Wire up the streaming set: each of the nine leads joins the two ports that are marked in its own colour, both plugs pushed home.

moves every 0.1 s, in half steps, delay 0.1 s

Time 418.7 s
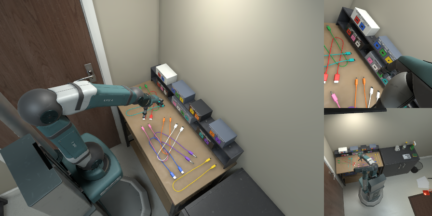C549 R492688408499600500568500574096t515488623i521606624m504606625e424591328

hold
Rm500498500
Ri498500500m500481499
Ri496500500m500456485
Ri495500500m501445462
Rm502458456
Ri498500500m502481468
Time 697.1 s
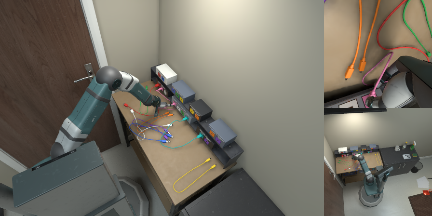C549 R519728453590538523456567560013t515527624i515567625m506543574e452615386

R490494497
R484488495502498499500
R472478493
R459472489500496500500t500495500i500504500
R452464476504500502500
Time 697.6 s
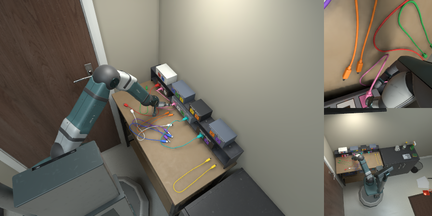C549 R514724451589537525456566560013t515528625i515567625m506543574e448610383

R454458462509506506500
R463460448520520510500
R479466438531532514500
R497480437539540518500
R513492440542542519500
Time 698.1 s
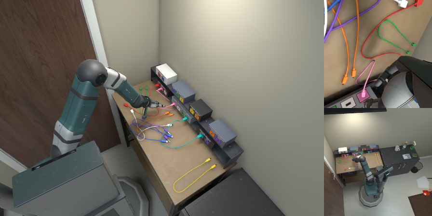C549 R505715438590541517462550578019t515523625i515570625m506544574e442599374

R523504448542542519500
R529514453539538515500
R533522460535534514500
R532528466531528512500
R531536472524524509500
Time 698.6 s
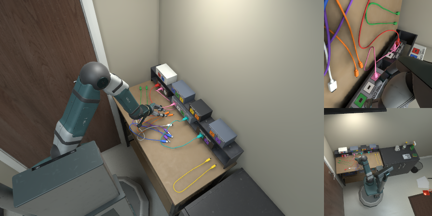C549 R512719424585553502492510599019t515523625i515570625m506544574e449603373

R529540478519518506500
R523540488512512503500
R515534494506506501500
R508520497
hold
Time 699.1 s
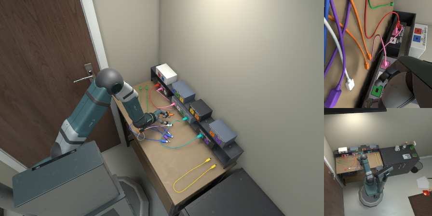C549 R517728421583556499502499600019t515523625i515570625m506544574e457611376

R500500500500500500500
hold
R500504500
R500524500500500503500
R501544502
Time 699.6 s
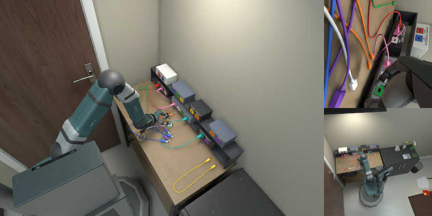C549 R517730421583556499502500600019t515523625i515570625m506544574e458613377

R501546502500500503500
R498540501
R498528501
R500520500
R500510500
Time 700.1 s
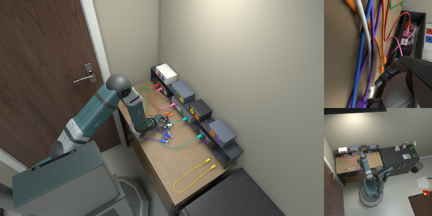C549 R517740421582557498502500600019t515523625i515570625m506544574e462620381

hold
Rt501506500i500496500
hold
Rt501506500
Rt501505500i500496500
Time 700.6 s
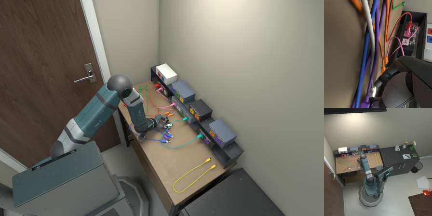C549 R517740421582557498502500600012t514528624i515567625m506544574e462620381

Rt501504500i500496500
Rt501504500i500496500
Rt500504500i500496500
Rt500504500i500496500
Rt500501500i500499500
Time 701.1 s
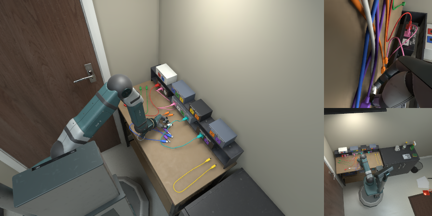C549 R517740421582557498502500600005t515533625i515563626m506544574e462621381

Rt501509497i501491497m500500499
Rt502519493i503482493m501500497
Rt503525490i504476490
Rm500500497
Ri505476490m500500497
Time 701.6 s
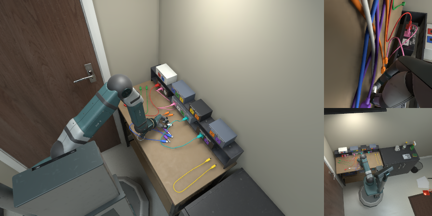C549 R517740421582557498502500600002t515535624i515561625m507544571e462621381

Rm500500497
Rm500500497
hold
Rm500500497
hold
hold
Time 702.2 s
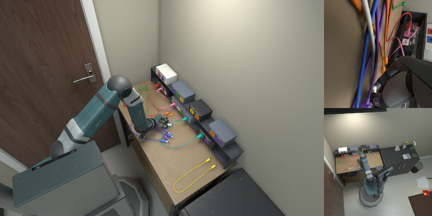C549 R517740421582557498502500600002t515535624i516561625m507544566e462621381

R498500501m500500497
hold
hold
hold
R496482501502500499500
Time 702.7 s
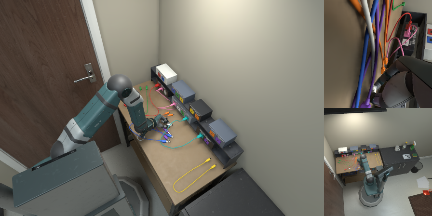C549 R517740421582557499502500600002t515535624i516561625m507544563e462621381

R491462502504498495500
R481448504510496487500
R473440510519494478500
R473428518526494471500
R480416523529494468500
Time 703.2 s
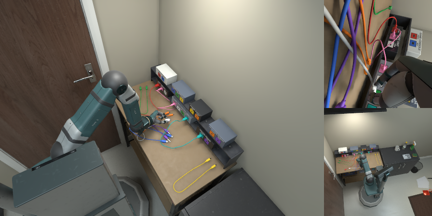C549 R512725424589544509497487599002t515535624i516561625m507544563e458615381

R485406526530494467500
R490402527529494468500
R495402526527496470500
R496400525527496472500
R495398524525496474500
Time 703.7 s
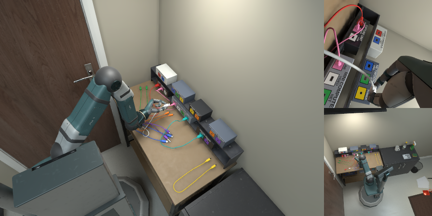C549 R510695432597512522484462591002t515535624i516561625m507544563e452610380

R497396522525496474500
R497398520525496476500
R496398518523496478500
R494398515522498479500
R493398510522498479500
